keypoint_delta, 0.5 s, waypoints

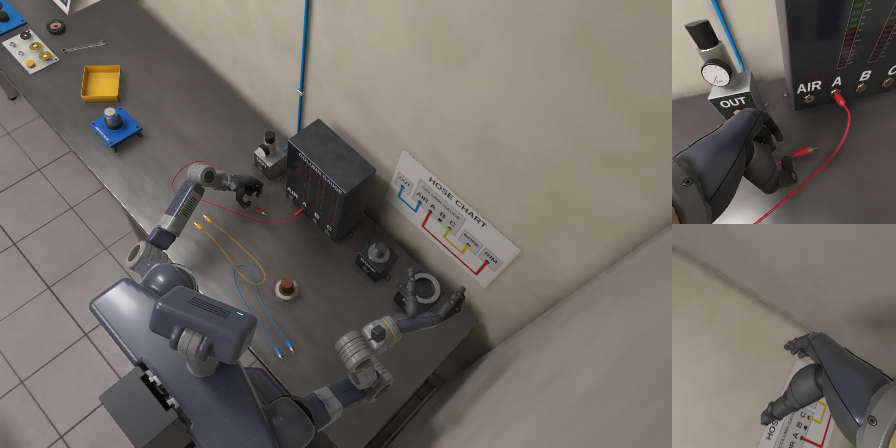R 334 1069 435, 35 -17 92, 93 0 -36, 96, tips 15 -12 123, 21 106 124, 4 106 125, -13 107 122, -28 104 102. L -118 1566 906, 35 89 -30, -60 -3 -80, 14, tips 17 -27 107, 17 -67 108, 6 -43 74, -10 -40 66, -21 -39 59. Base. Camera 1607, 9 88 47, 99 -10 0

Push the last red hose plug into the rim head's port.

R500500500 L505504497490504500498503505t500500500i500500500m500500500r500500500l501500500 B500500500
